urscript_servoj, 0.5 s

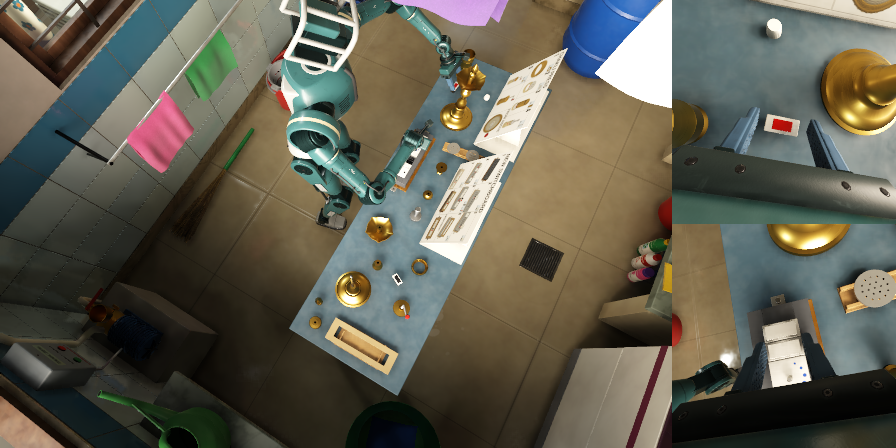R joints 47 20 -79 90 -129 52 -2, 436 55 823, 19 50 -85, 93 -36 0, 44. L joints 70 54 -109 66 -69 23 -27, 570 388 813, 47 -23 -85, -44 -90 0, 61. Torso joints 468. Base. Camera 323 -883 2437, -11 29 -95, 98 17 -6
servoj([0.8153, 0.3520, -1.3828, 1.5681, -2.2587, 0.9131, -0.0308]) # right
rq_move(153) # right
servoj([1.2244, 0.9469, -1.9069, 1.1577, -1.2054, 0.3971, -0.4794]) # left
rq_move(114) # left
set_torso([0.468])
set_base([0.000, 0.000, 0.0000])

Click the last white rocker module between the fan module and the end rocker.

servoj([0.8176, 0.3528, -1.3834, 1.5690, -2.2553, 0.9215, -0.0295]) # right
rq_move(167) # right
servoj([1.1716, 0.9218, -1.8696, 1.1078, -1.1673, 0.3907, -0.5461]) # left
set_base([0.000, 0.000, 0.0002])
